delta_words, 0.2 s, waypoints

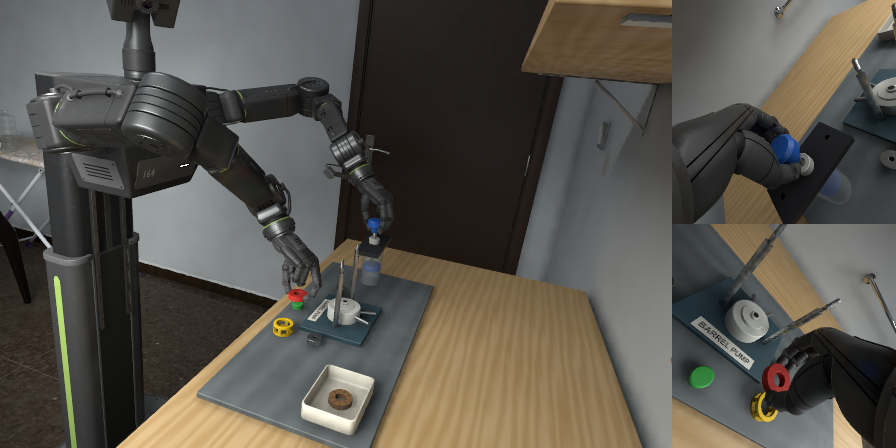R -34 419 810, -6 99 -13, 91 0 -41, 31, tips 13 19 104, 19 63 105, 5 61 105, -8 34 48, -18 34 43. L 129 340 1020, 10 99 -8, -76 13 64, 18, tips 13 -23 104, 20 -56 106, 5 -51 104, -8 -36 47, -18 -35 42. Base. Camera 503, 3 32 95, 100 -10 0

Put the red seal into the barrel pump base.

R right 33 up 2 away 47 ccw 10 close 15t499513497i500497500m500491498r500500500l500499500 L up 1 tipaway 0 close 15t502489498i500508498m500503499r500501500l500500500 B500500500
